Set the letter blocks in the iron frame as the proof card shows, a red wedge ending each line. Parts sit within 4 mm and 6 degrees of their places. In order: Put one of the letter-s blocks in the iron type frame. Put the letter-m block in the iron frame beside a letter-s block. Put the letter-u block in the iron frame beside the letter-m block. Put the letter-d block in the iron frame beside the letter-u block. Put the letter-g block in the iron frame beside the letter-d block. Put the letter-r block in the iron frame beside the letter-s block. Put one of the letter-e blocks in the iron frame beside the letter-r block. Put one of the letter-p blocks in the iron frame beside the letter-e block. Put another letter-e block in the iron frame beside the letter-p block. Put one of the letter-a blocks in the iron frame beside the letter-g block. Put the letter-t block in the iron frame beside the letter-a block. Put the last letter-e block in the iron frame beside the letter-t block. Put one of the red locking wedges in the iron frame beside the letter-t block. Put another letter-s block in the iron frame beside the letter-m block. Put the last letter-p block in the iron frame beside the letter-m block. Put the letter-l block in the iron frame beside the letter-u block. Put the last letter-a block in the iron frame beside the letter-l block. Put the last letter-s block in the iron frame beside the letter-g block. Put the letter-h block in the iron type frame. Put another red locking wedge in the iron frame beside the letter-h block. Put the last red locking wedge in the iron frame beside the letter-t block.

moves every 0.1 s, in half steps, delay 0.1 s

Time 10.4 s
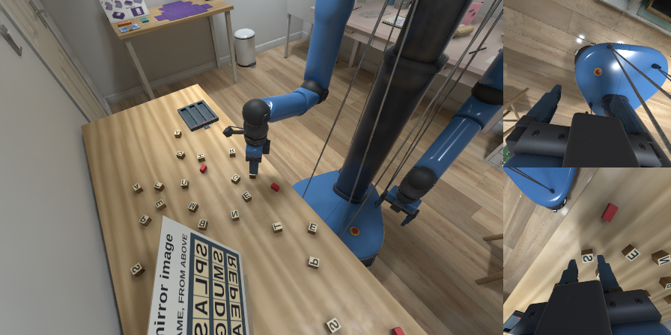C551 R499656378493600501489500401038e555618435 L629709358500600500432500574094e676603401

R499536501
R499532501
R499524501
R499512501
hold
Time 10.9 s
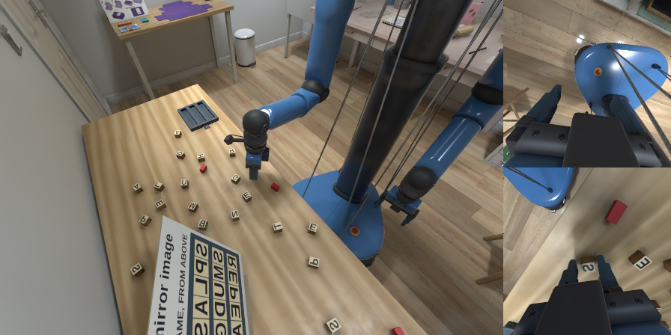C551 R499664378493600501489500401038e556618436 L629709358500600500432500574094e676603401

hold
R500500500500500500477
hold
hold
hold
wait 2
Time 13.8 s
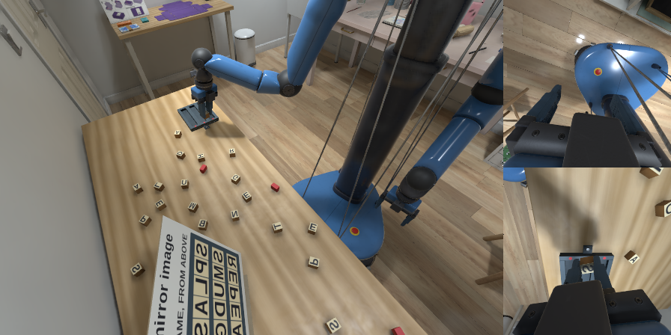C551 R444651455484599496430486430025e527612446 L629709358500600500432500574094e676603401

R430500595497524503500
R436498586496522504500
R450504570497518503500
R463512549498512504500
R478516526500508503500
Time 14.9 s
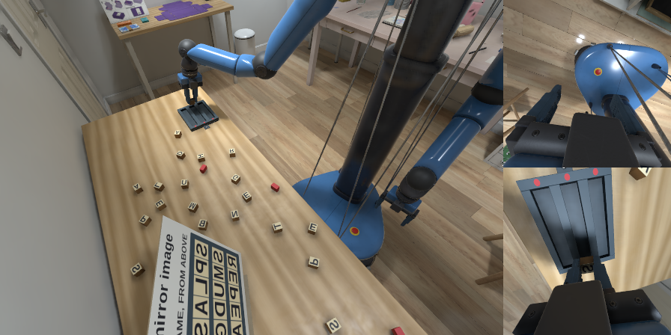C551 R425654481480598496417481448025e512603457 L629709358500600500432500574094e676603401

R497510500499498501500
R494520500497498503500
R497520500497500503500
R500514500
R501510501
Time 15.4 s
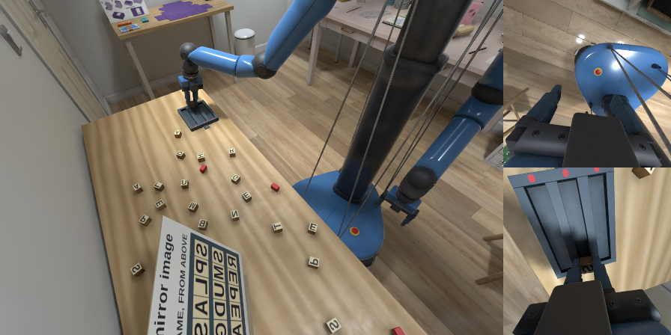C551 R425659481479598494417479448025e512603457 L629709358500600500432500574094e676603401

R501506501
R500506500504500493500
R499508499510500485500
R496510498513500479500
R496512501513500479500
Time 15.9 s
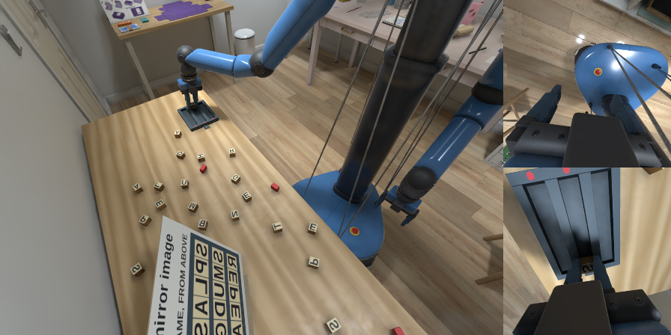C551 R425661481489599500416491447025e507600457 L629709358500600500432500574094e676603401

R494508503509500486500
R496504504
hold
hold
hold
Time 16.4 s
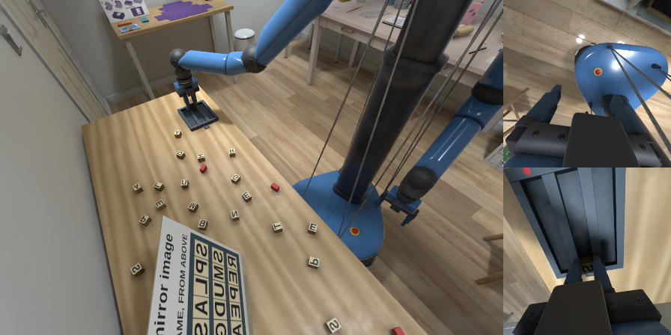C551 R424662482495600504416498447025e503597457 L629709358500600500432500574094e676603401

R499500499500500500510
R499500499500500500508
hold
hold
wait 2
R501494501
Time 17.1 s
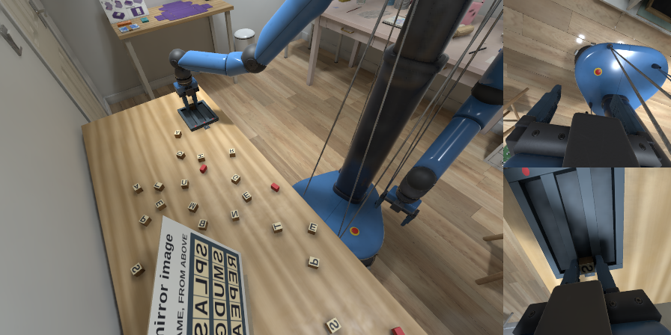C551 R423662481495600504416498446033e503597457 L629709358500600500432500574094e676603401

R501480501
R503464494500498500500
R503452483
R506458466500496500505
R511474442500492500500
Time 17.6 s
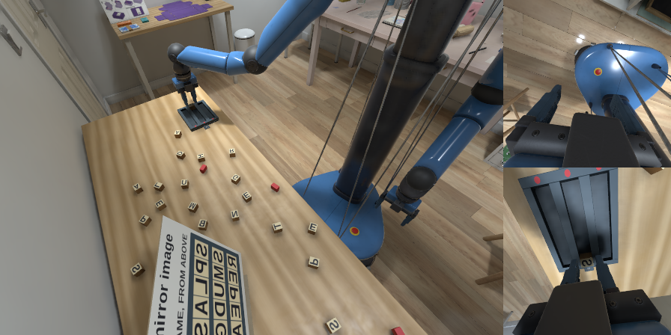C551 R424654479495600504416498445033e505599455 L629709358500600500432500574094e676603401

R516490418500488497500
R519498399500486497500
R521500386500484497500
R523500382499482499500
R524500380499482499500
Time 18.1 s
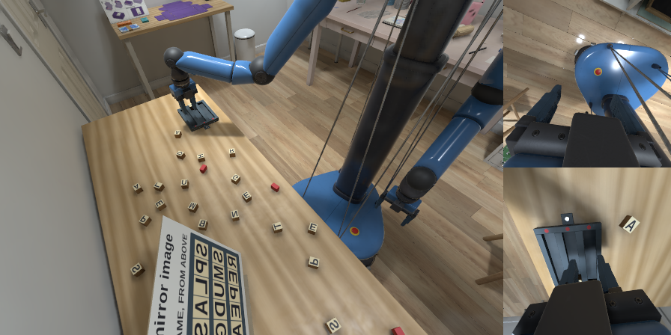C551 R429652453496600504424499435038e511604443 L629709358500600500432500574094e676603401

R525502382499484496500
R523502382497484497500
R523500382499484499500
R523500382499484499500
R523500382499482499500
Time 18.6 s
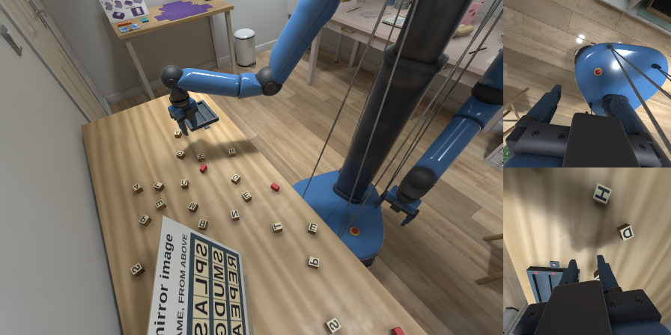C551 R436652420497600503436500424038e515606431 L629709358500600500432500574094e676603401

R524500380499482499500
R524500380497484497500
R523498382497484497500
R523500382499484499500
R523500382499484499500
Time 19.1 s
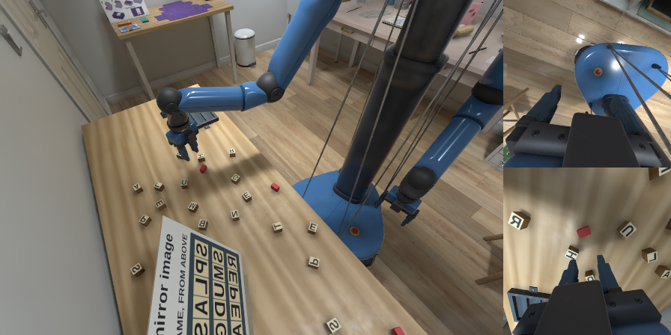C551 R442652386498600502449501414038e514603417 L629709358500600500432500574094e676603401

R523500382499482499500
R523498385499484499500
R522498390499484499500
R519500404497486500500
R514502425497490500500
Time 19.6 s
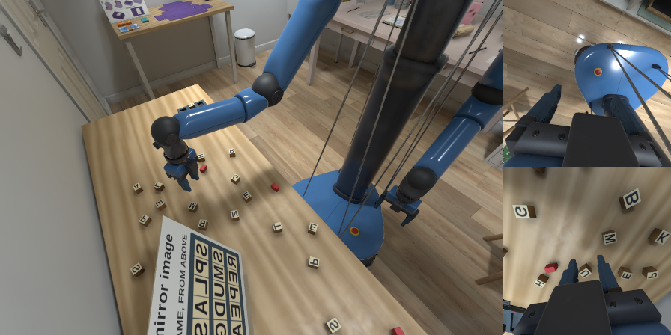C551 R448652354500600501463501407038e511594401 L629709358500600500432500574094e676603401

R510506452497494500500
R505508476499496499500
R500508492
R500504497
hold
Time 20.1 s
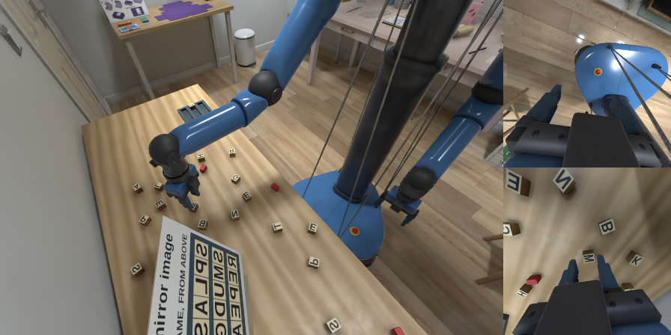C551 R450654345500600501467501406038e510591397 L629709358500600500432500574094e676603401

hold
hold
hold
R499510501
R497522500
R496530498
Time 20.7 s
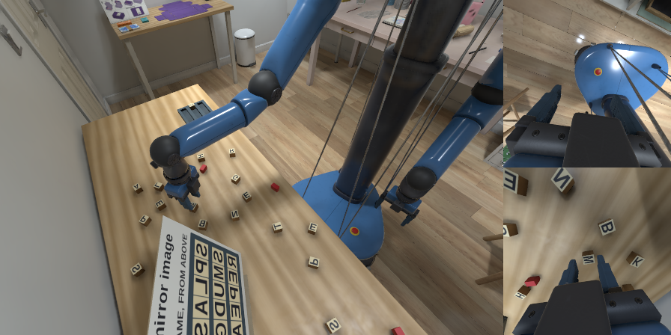C551 R450657345500600500467500406038e510590397 L629709358500600500432500574094e676603401

R496534498499502501500
R499530501
R501522501
R500512500
hold
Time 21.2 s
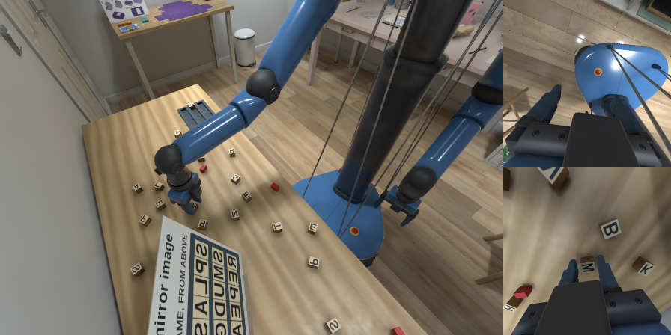C551 R449664345500600500466500406038e509589396 L629709358500600500432500574094e676603401

hold
R500500500500500500477
hold
R500498500
hold
hold
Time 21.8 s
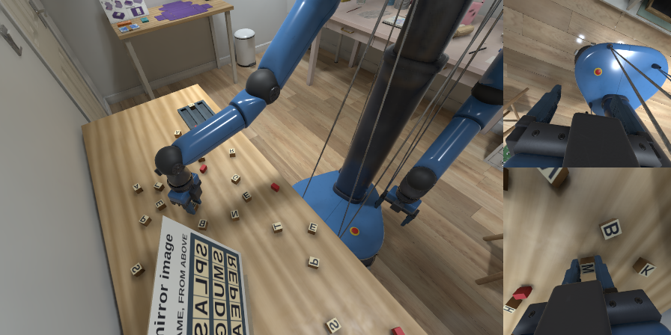C551 R449664345500600500466500406025e509589396 L629709358500600500432500574094e676603401

hold
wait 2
R500488500
R499472501
R498454510
R498444521500502500500
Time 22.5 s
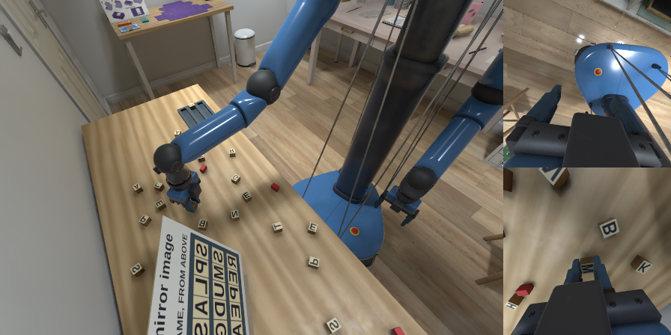C551 R449659345500600500466500406025e510591397 L629709358500600500432500574094e676603401

R493454542499506501500
R489474566499510501500
R485490589499512501500
R482498606500514503500
R482500614498516504500
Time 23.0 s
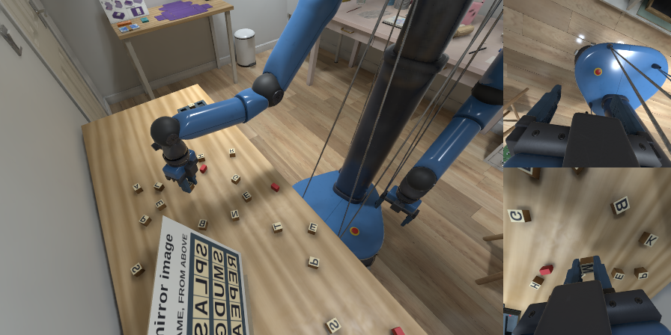C551 R446651362498600498459497409025e514600410 L629709358500600500432500574094e676603401

R482500617497518503500
R482500617497518503500
R480500616498516504500
R480500616498516504500
R479500617497518503500
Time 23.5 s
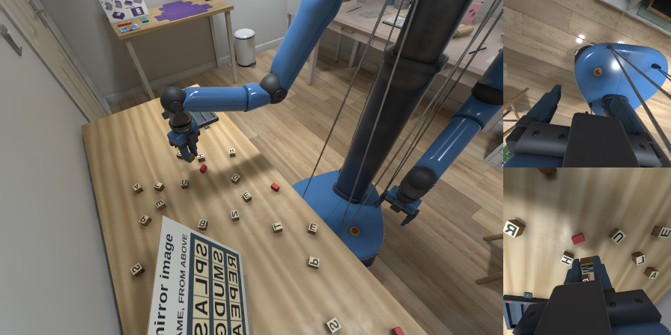C551 R441651395493600496445493417025e519607426 L629709358500600500432500574094e676603401

R480500616497518503500
R480500616497516503500
R480500616497516503500
R482498617497516503500
R480498616496516504500
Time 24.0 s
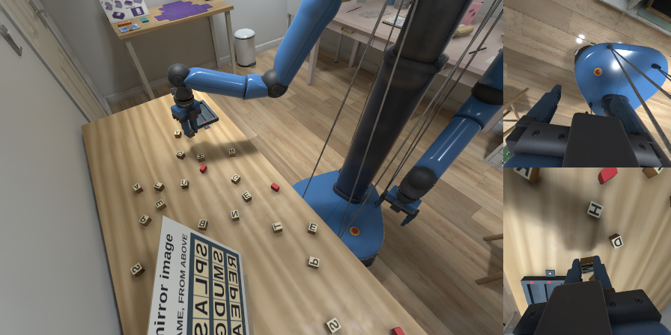C551 R436651427490599493432488428025e519609438 L629709358500600500432500574094e676603401

R480498616496518504500
R480500616497518503500
R480500616497516503500
R482498608497516503500
R485498597497514503500
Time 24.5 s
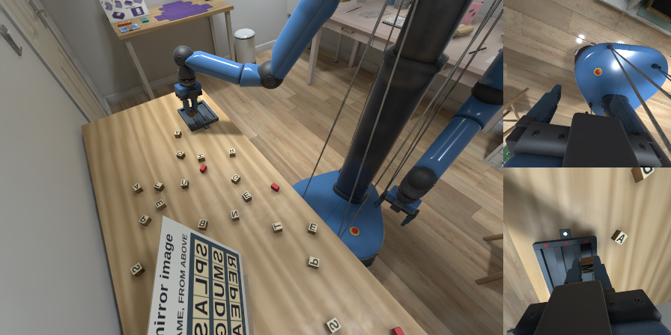C551 R430651460486599491422483440025e515606450 L629709358500600500432500574094e676603401

R487506576497510503500
R492512555499508501500
R494514531
R498516513500502500500
R500510503
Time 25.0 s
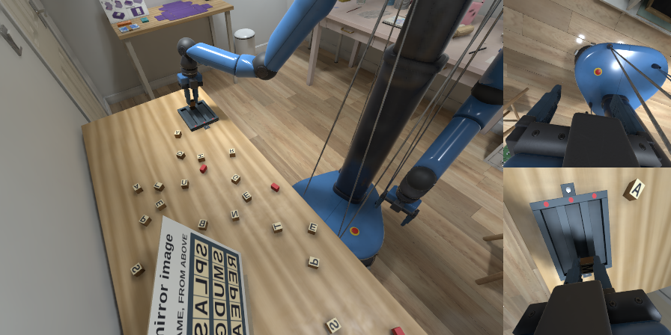C551 R427653476484598490418481447025e512603456 L629709358500600500432500574094e676603401

hold
hold
hold
hold
R501510501
R504522502499502501500
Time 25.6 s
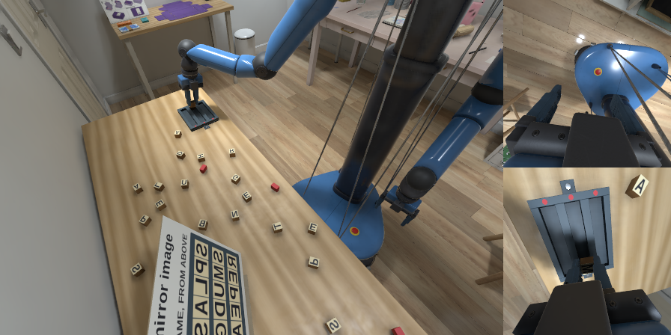C551 R427654476484598490417481447025e512603456 L629709358500600500432500574094e676603401

R503522500
R503516500
R501508501
R501504501501500499500
R500506500504500493500
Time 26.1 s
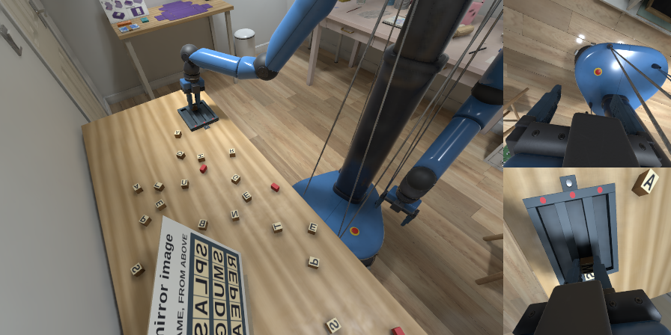C551 R428659476483598489417480448025e513604456 L629709358500600500432500574094e676603401

R499510499507500485500
R497512500513500479500
R496510501515500478500
R496506504509500486500
R496502504
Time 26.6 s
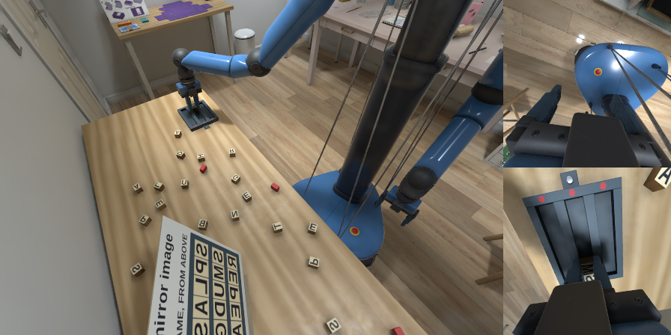C551 R427662476499600499415499447025e504598456 L629709358500600500432500574094e676603401

hold
hold
hold
hold
R500500500500500500510
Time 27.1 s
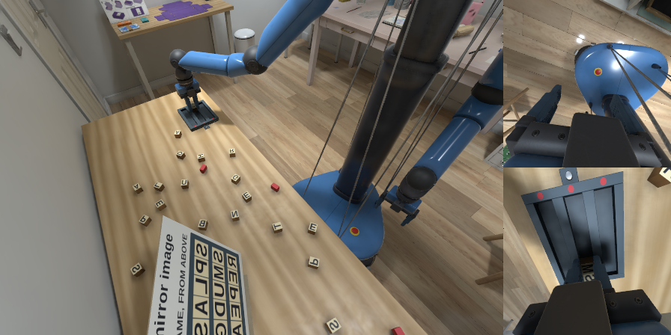C551 R427662477500600499415499447025e504598456 L629709358500600500432500574094e676603401

R500500500500500500508
hold
hold
hold
hold
R500494500
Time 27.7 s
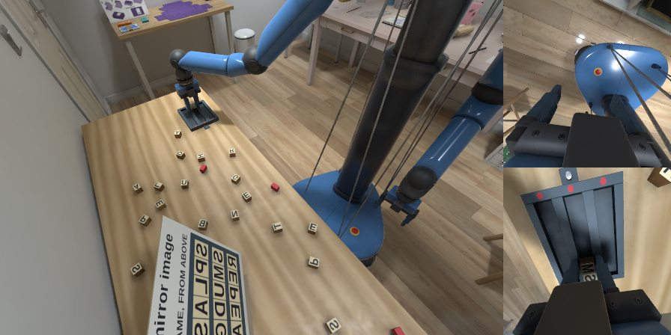C551 R427662477500600499415499447033e504598456 L629709358500600500432500574094e676603401

R500482500
R502466496500502500500
R502452484500508500500
R504456466500518500505
R504474446501530499500
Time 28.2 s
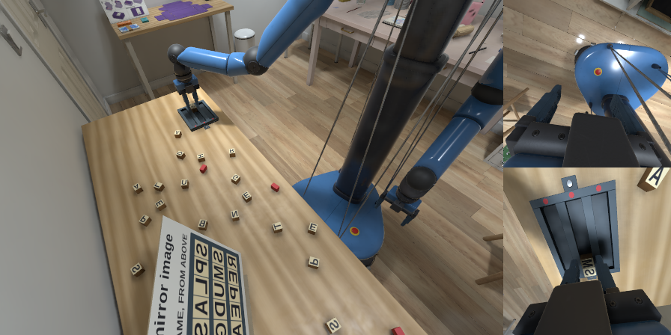C551 R427654474499600499413499451033e505599454 L629709358500600500432500574094e676603401

R506490422500542497500
R508498401500554500500
R510500388500560500500
R510500383499562499500
R508500381499564499500
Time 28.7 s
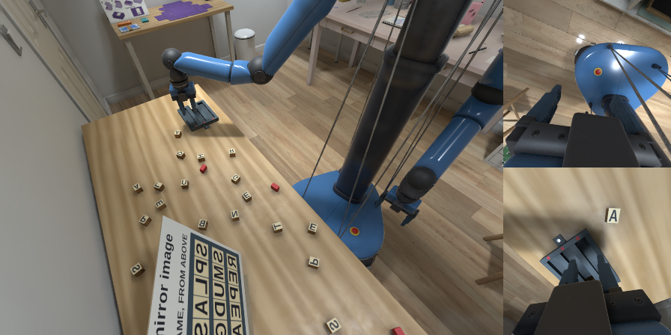C551 R429652449500600500400500496038e509603442 L629709358500600500432500574094e676603401

R510500383500566500500
R510500383500566500500
R511500381500564500500
R510500380500564500500
R508500381499564499500
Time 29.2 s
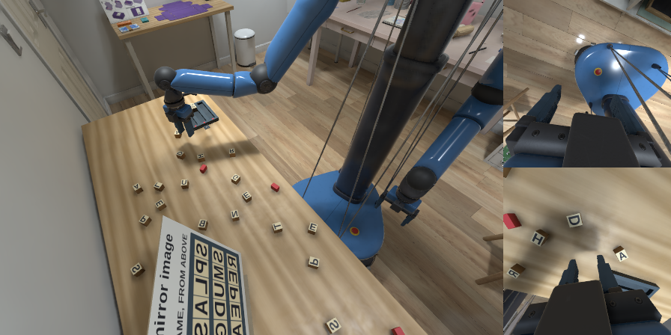C551 R432652419500600500413500550038e510603432 L629709358500600500432500574094e676603401

R510498383499566499500
R510500383500566500500
R508500387499562501500
R508498393499558501500
R508500407500552500500
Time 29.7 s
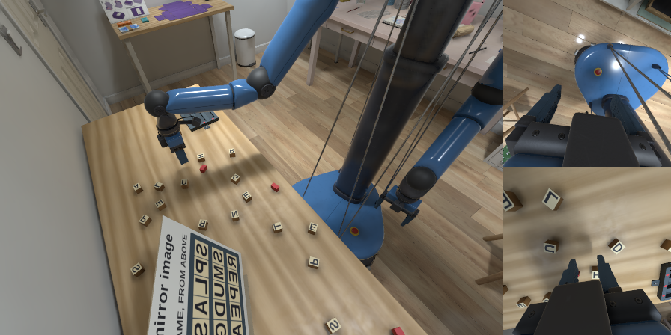C551 R434652384500600500463500593038e507597415 L629709358500600500432500574094e676603401

R506502428500540500500
R504506455499526501500
R502508476497514500500
R502508490499506499500
hold
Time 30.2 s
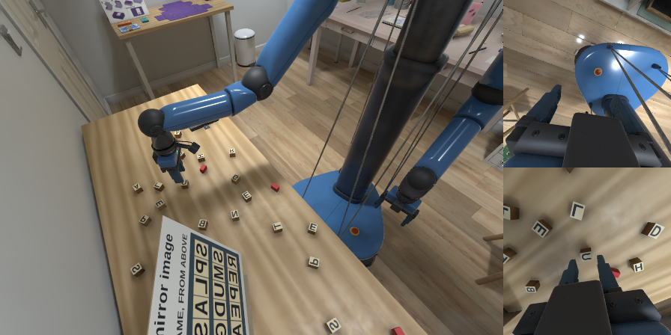C551 R436654369501600500490500600038e505593408 L629709358500600500432500574094e676603401

hold
hold
hold
hold
R499512501
R499524501
